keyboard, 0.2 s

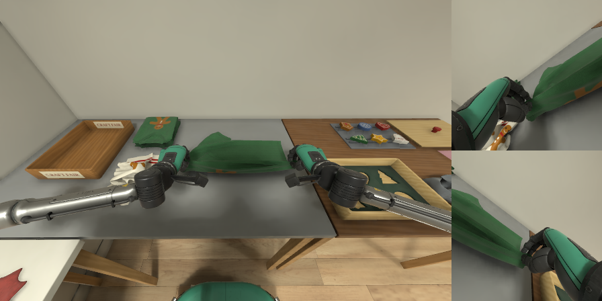R 236 403 351, 0 89 45, 0 -45 89, 0, tips 16 44 122, 22 59 125, 4 59 125, -12 54 122, -27 56 110. L -141 404 348, 1 90 43, 1 43 -90, 0, tips 19 -48 120, 21 -61 126, 4 -53 123, -12 -52 122, -28 -54 109. Base. Head 0 36. Camera 481, 0 70 71, 100 0 0

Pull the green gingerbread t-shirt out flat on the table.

R> f13 s16 k1 L> f13 s16 k1
